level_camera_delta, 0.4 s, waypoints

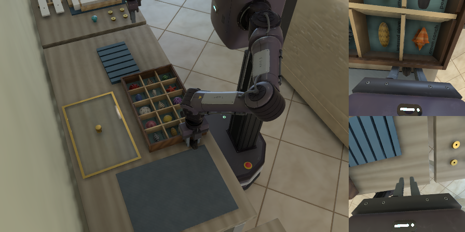R -205 1066 1464, 0 100 0, -28 0 96, 16. L 79 1186 800, 0 100 0, 93 0 37, 36. Base. Camera 1198, 0 79 62, 100 0 0

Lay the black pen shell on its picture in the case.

R500500499 L504500490500498500501 B501501500
